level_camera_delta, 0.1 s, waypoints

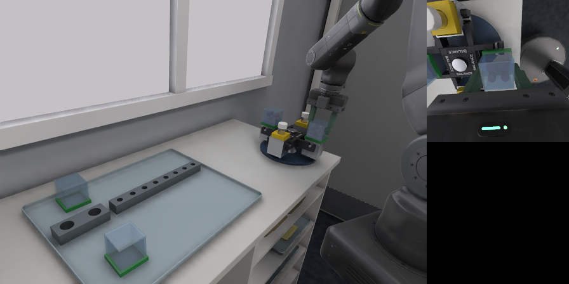R 384 314 858, -2 100 2, 75 2 -66, 53. Base. Camera 1264, 3 42 91, 100 -8 0

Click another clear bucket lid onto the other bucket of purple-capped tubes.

R499505501500500500490 B500500500
